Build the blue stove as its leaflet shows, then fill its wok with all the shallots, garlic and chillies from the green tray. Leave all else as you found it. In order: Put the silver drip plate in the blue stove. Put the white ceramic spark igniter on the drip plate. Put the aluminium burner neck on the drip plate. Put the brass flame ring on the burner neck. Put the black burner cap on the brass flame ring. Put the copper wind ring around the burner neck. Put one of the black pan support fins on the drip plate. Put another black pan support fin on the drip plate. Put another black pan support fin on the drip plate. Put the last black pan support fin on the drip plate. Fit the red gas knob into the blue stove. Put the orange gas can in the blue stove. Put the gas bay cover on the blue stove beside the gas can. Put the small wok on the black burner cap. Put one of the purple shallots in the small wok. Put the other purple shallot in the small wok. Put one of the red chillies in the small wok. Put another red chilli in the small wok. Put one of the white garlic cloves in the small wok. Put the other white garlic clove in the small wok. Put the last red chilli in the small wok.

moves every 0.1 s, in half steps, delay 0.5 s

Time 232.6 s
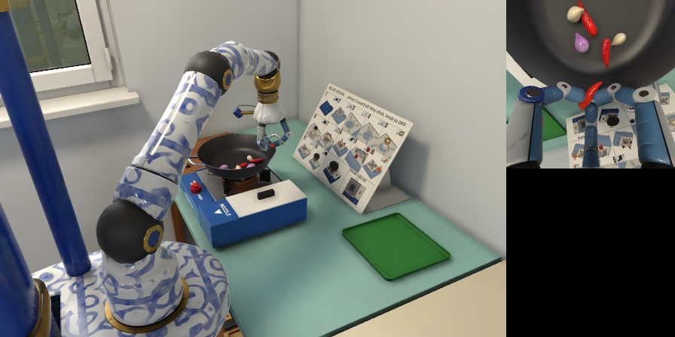C530 R505641526502600501553498585013t500483631i511507631m489508631e474562452

R497524501
hold
hold
hold
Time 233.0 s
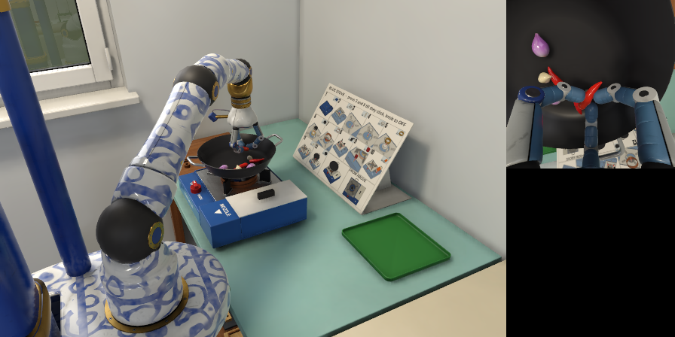C530 R486649539501600500553500585013t500483631i511507631m489508631e466572461

R503498499499498502500t500504498m501496498
R503496499t500501500i500499500m500499500
Rt500499500i501500500m499500500
R500492500t500499500i501501500m499501500
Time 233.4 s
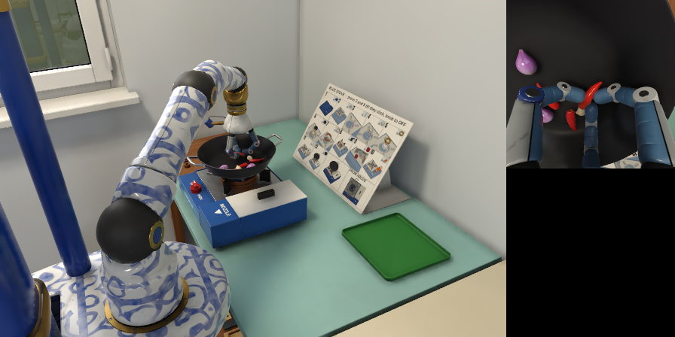C530 R484654540500600500553500585013t500483631i511507631m489508631e465574463

R500472500t500498500i502501500m498501500
R499446496501496498500t500498500i503501500m497501500
R491430476504480495500t500497500i503501500m497501500
R484426450508460488500t500499500i504502500m496502500
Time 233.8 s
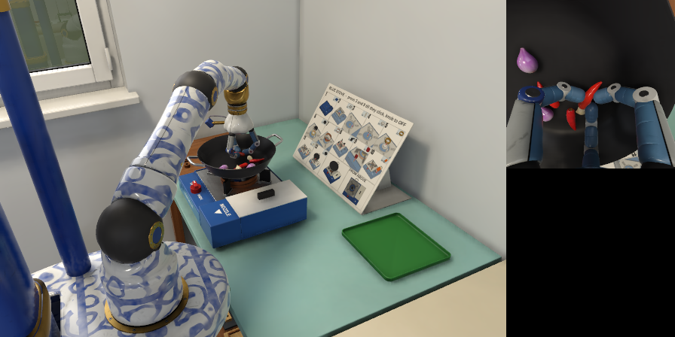C530 R484654540500600500552500585013t500483631i511507632m489508631e466574463

R478428429512446483500i504502501m497501501
R475432419513438481500m497501501
R474436417513434481500t500500501
R474438415511434481500
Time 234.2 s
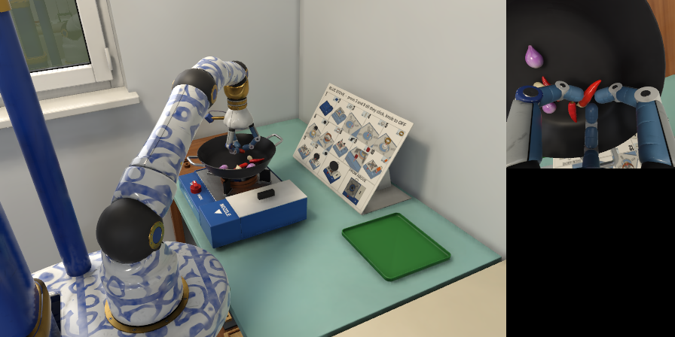C530 R484646539501600500550499586019t500480632i513508632m487509631e465567459

R474436415512434479500
R474436417511434481500
R477440420511436481500
R479446427510440482500
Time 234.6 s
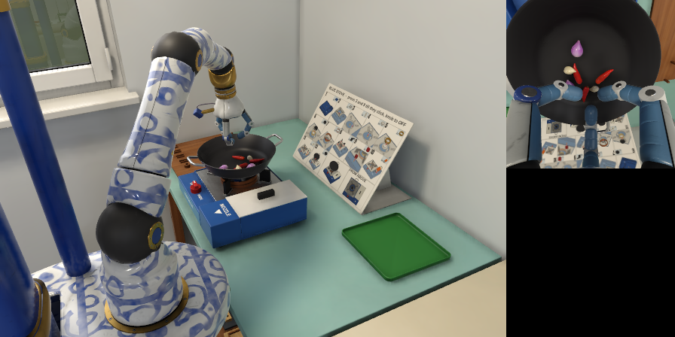C530 R480633528509599510518488598024t500479632i517510632m483510632e461548444

R484458444506454487500
R489472464505470493500
R497486484501486496500
hold
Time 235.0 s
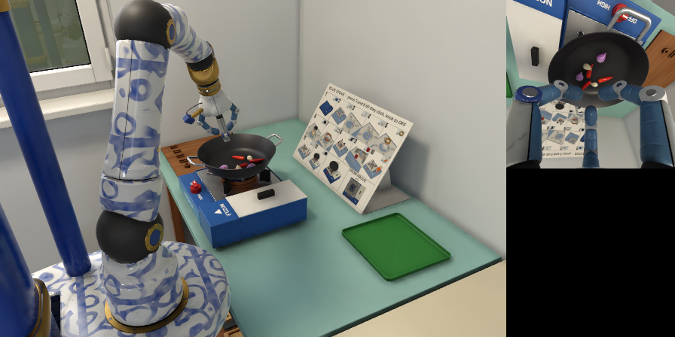C530 R475620511516595526468480593025t500479633i518510632m483511632e454531419

hold
R500500500499500502500
hold
hold
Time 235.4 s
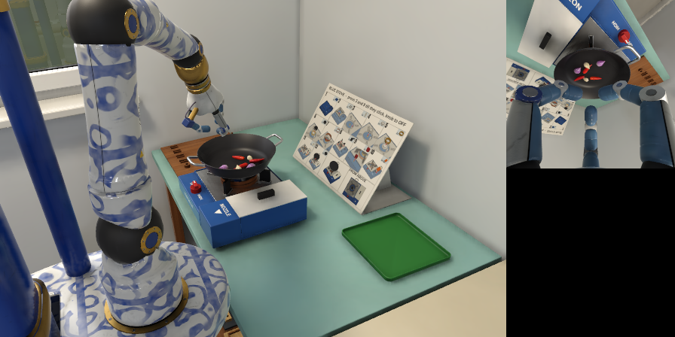C530 R471611499515591538437479575025t500479633i518510632m482511632e446526400

hold
hold
hold
hold
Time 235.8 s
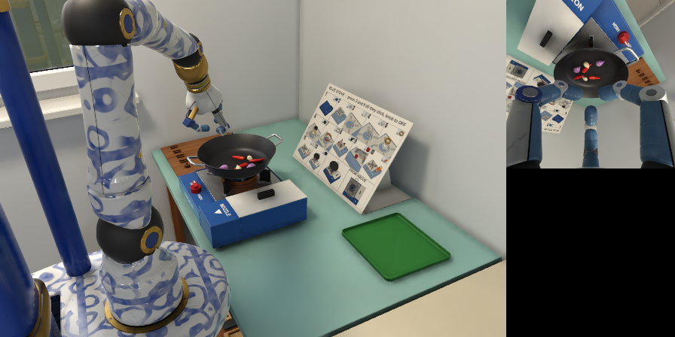C530 R471611498514591538435479574025t500479633i518510632m482511632e445526399

hold
hold
hold
hold
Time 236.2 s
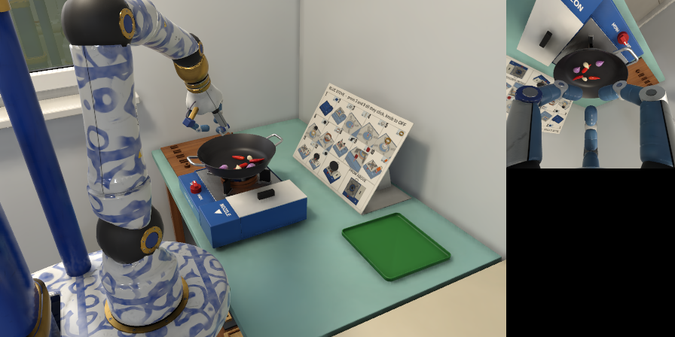C530 R471611498514591538436479574025t500479633i518510632m482511632e445526399

hold
hold
hold
hold
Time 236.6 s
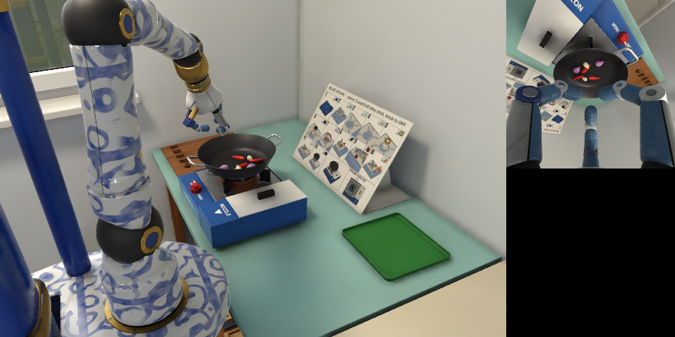C530 R471611498514591538436479574025t500479633i518510632m482511632e445526399

done
